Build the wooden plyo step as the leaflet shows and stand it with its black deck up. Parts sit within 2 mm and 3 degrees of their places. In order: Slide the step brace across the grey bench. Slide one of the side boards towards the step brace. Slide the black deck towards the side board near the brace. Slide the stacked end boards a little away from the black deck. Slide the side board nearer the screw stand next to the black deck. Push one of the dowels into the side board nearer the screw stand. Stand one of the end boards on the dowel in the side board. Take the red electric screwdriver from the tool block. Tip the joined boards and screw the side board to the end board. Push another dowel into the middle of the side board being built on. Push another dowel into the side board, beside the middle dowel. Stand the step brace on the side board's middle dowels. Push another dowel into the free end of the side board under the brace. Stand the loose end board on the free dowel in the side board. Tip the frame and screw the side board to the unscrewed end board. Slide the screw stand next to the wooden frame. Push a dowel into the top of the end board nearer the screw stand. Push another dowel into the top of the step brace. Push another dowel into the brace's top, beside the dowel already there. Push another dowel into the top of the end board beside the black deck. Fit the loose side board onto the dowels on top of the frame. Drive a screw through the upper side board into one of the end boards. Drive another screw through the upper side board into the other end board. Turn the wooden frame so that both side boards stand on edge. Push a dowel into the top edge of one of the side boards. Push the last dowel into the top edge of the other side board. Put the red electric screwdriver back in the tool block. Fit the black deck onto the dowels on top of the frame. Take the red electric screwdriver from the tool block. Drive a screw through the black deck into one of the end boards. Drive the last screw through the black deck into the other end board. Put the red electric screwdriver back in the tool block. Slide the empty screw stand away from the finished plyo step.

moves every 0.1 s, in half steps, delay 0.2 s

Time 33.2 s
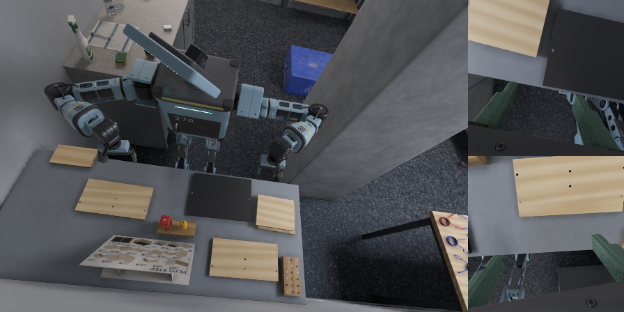C560 R405742368500600491400500493110e345701418 L577744366499600491400500510070e631696426

hold
hold
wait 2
R492520491500512500460
R483544483501526499500
R477566475503538497500
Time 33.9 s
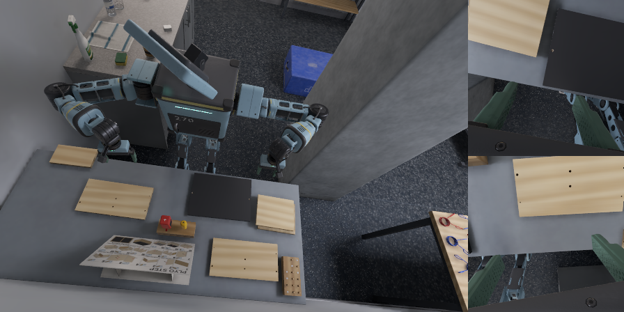C560 R405742367500600491400500494110e345702418 L577744366499600491400500510070e631696426

R471578470504546499500
R468584467504550499500
R468588464501552499500
R467590465501552499500
R467588465503552497500
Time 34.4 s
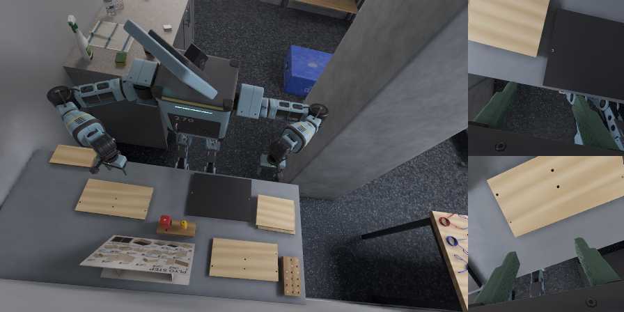C560 R398760360499600495404501530070e345708418 L577744366499600491400500510070e631696426

R467590465503552497500e510524485
R468588464501552499500
R468588464501552499500
R470590468503550497500
R477586475501538499500
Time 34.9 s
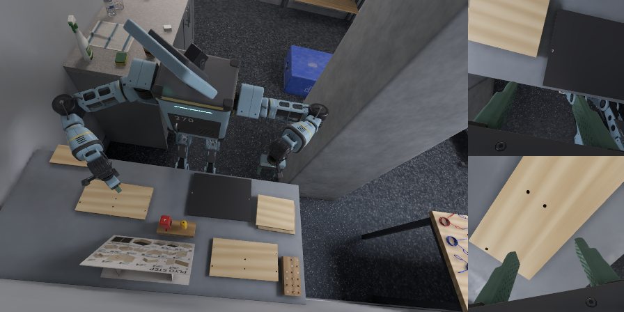C560 R389784350499600498431501572070e348715414 L577744366499600491400500510070e631696426

R486582483500524500500
R495566491500512500500
R497548497
R499524499
R500508500500500500500
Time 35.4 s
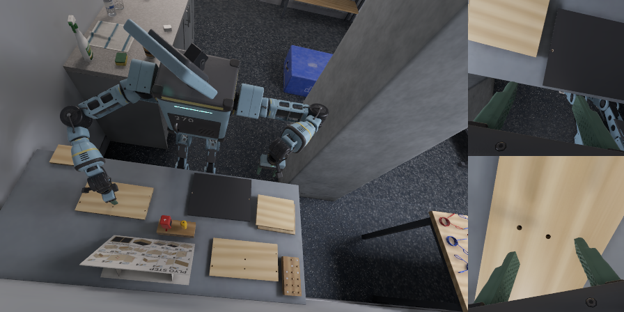C560 R384809344500600500457500590070e353726409 L577744366499600491400500510070e631696426

hold
hold
R501514501
R500530503
R500534503
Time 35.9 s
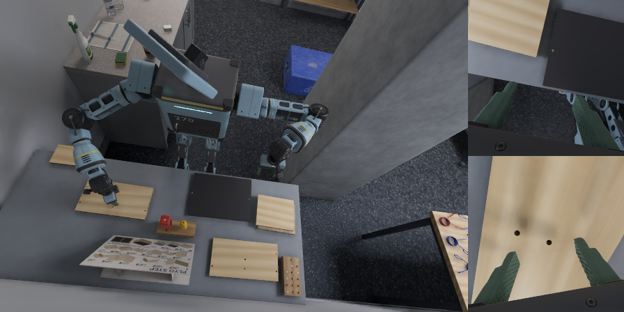C560 R384812344500600500457500590070e354727409 L577744366499600491400500510070e631696426

R500528500
R500526500
R500532503
R500534503
hold
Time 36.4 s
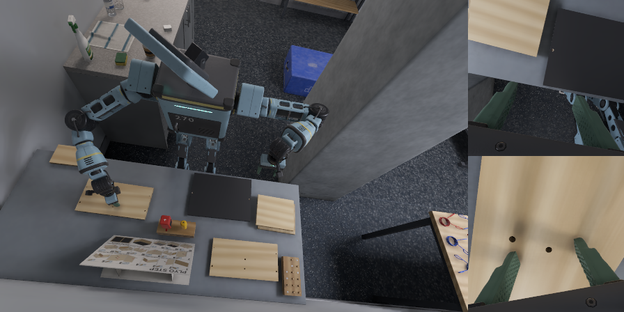C560 R384816344500600500457500590069e355729408 L577744366499600491400500510070e631696426

hold
hold
R486530502
R469528505
R443526507
R432526512e487494518
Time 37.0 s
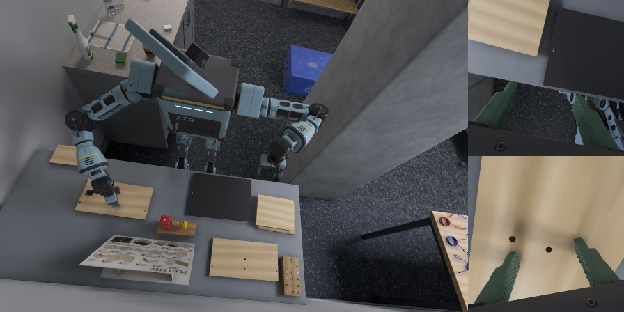C560 R383816344500600500457500590069e355729408 L577745366499600491400500510070e631696425

R428526514e488494517
R420526515
R418528515
R416528516
R416528516
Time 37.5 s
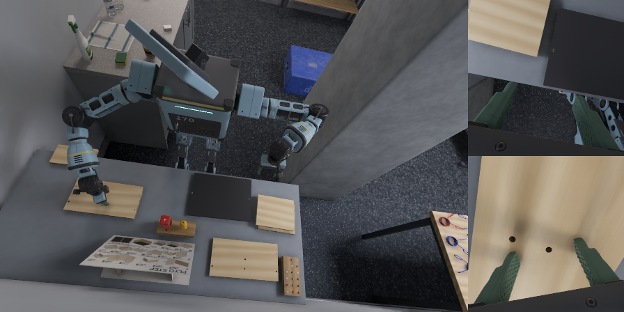C560 R366816345500600500457500590069e351726413 L577745366499600491400500510070e631696426

R416528516
R418528518
R418528518
R419528516
R420528515
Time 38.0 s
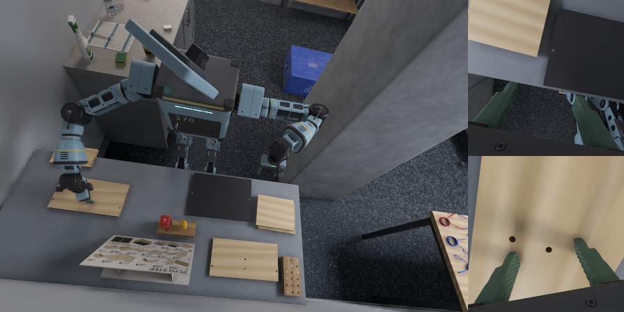C560 R346816348500600500457500590069e350726416 L577745366499600491400500510070e631696426

R430528514
R444528514
R467528512
hold
hold
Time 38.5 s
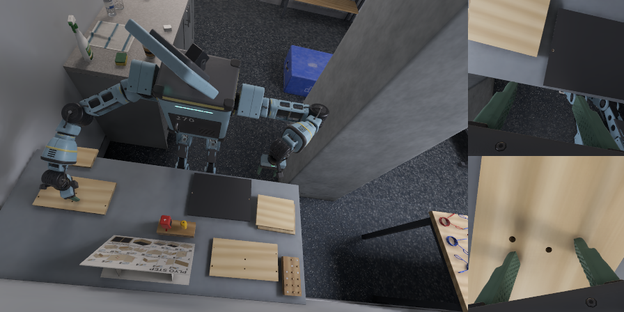C560 R330816349500600500457500590069e350727415 L577745366499600491400500510070e631696426

R496516504
R499504501500500500500
R499488501
R500466500
R503442497
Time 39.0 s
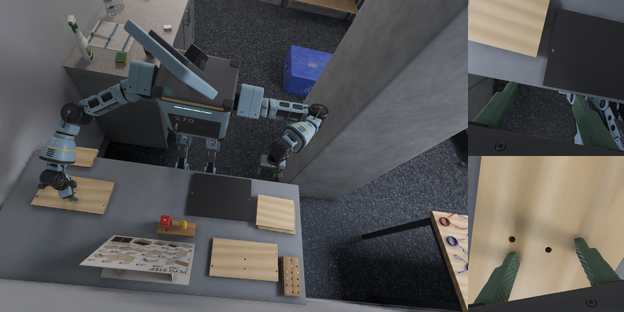C560 R329815350500600500457500590070e349726416 L576744366499600491400500510070e631696425

R503430500
R500428500
R499438501
R500464500
R500490500
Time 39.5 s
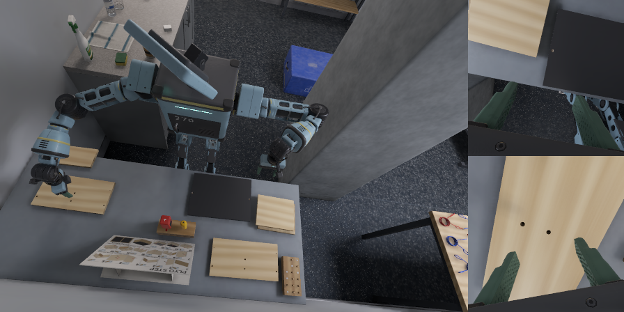C560 R330797350500600499457501590070e346718421 L577744366499600491400500510070e631696426

hold
R500502500
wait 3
R501504501
hold
hold
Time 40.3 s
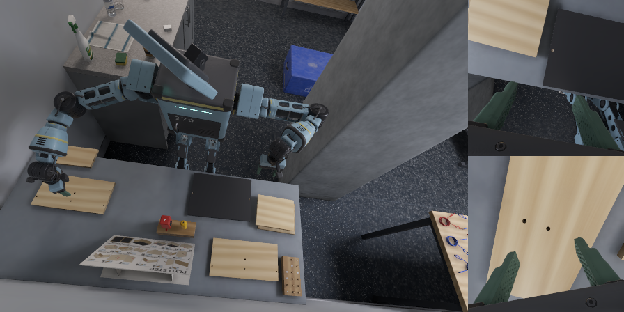C560 R330795350500600499457501590070e345717421 L577744366499600491400500510070e631696426

hold
E507501
E526502
E556504
E588507
E617510
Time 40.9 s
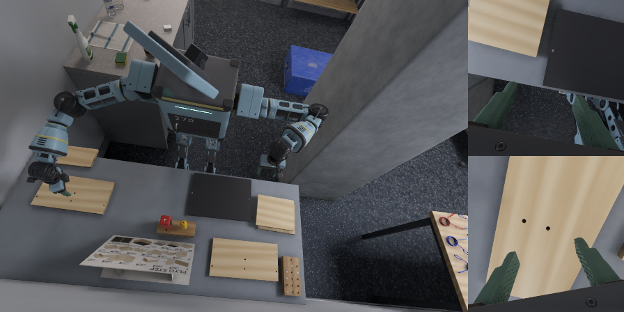C560 R330796350500600500457501590070e345717422 L577744366499600491400500510070e631696426

E638512
E649512
E649512
E639511
E618510
